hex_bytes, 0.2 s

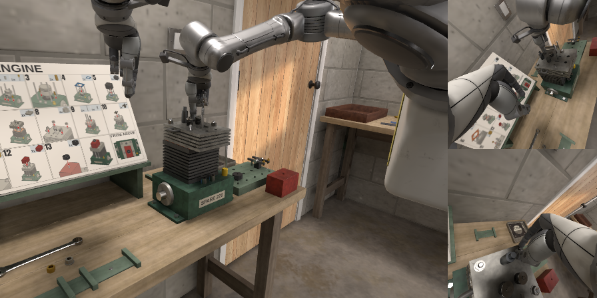R -80 166 872, -1 100 0, 2 0 100, 2, tips 16 37 134, 17 63 134, 7 48 67, -11 47 60. L -188 70 608, 0 100 0, 20 0 -98, 11, tips 15 -31 134, 16 -70 136, 7 -47 80, -11 -44 71. Base. Camera 422, 2 29 96, 100 -6 0

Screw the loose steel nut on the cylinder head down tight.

8038048097F3812601F868007BF80D80082780D800800800800800800800800800800800800E53800800800800800800800800800800800800800800800
